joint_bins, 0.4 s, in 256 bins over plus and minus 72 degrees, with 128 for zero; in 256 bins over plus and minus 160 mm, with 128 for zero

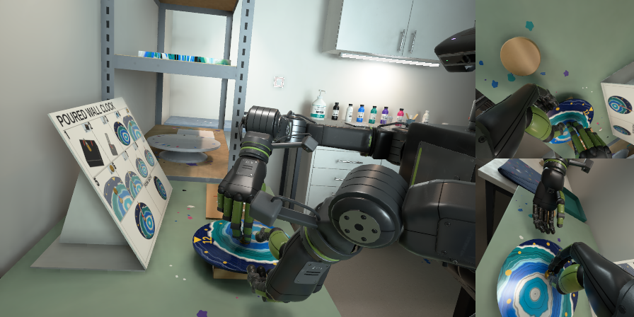R joints 90 21 -80 89 88 -63 2, 500 49 903, 0 -1 -100, 41 91 -1, 7, tips 14 37 124, 23 59 125, 6 59 125, -10 40 66, -21 39 59. L joints 113 63 -114 107 -61 49 -49, 495 169 926, 24 -94 -25, -10 -28 95, 35, tips 15 -23 124, 21 -72 125, 4 -74 126, -12 -76 122, -27 -80 110. Torso joints 288. Base. Camera 590 604 1181, -11 -97 -24, -99 9 9

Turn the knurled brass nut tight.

142 120 113 142 92 108 226 29 129 127 129 128 128 128 128 128 128 128 128 128 128 128 128 129 128 128 128 129 129 128 93 128 128 128 128 128 128 128 128 128 128 128 128 128 128 128 124 128 128 128
